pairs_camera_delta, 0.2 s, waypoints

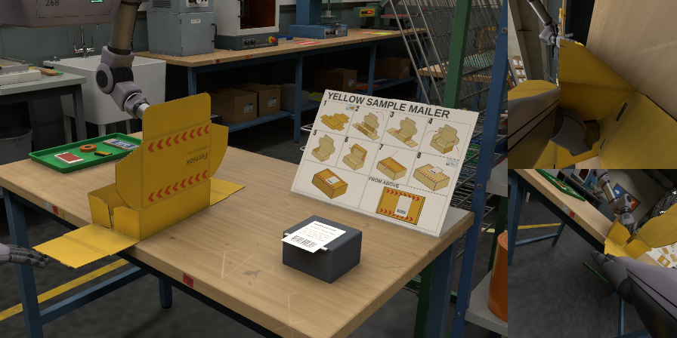R -514 238 1038, 4 91 40, 58 -35 74, 29, tips 56 104 74, 30 143 96, 5 153 103, -20 145 98, -44 122 85. L -170 74 1352, 60 80 -8, 52 -31 80, 0, tips 16 -42 122, 21 -55 124, 5 -52 124, -11 -51 122, -29 -52 109. Base. Camera 1342, 0 -94 -33

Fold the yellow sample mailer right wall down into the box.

R: position x=+22 y=-22 z=+21 grip=+1 thumb thumb_x=+0 thumb_y=+0 thumb_z=+0 index index_x=+0 index_y=+0 index_z=+0 middle middle_x=+0 middle_y=+0 middle_z=-1 ring ring_x=+0 ring_y=+0 ring_z=+0 little little_x=+0 little_y=+0 little_z=+0 | L: position x=+0 y=+8 z=+4 rotation rx=+0.2 ry=+0.5 rz=-0.5 thumb thumb_x=+3 thumb_y=-24 thumb_z=-12 index index_x=-1 index_y=+14 index_z=-6 middle middle_x=+0 middle_y=+6 middle_z=-3 ring ring_x=+0 ring_y=-1 ring_z=+0 little little_x=+0 little_y=+0 little_z=+0 | base forward=+0 left=+0 turn_left=+0.0
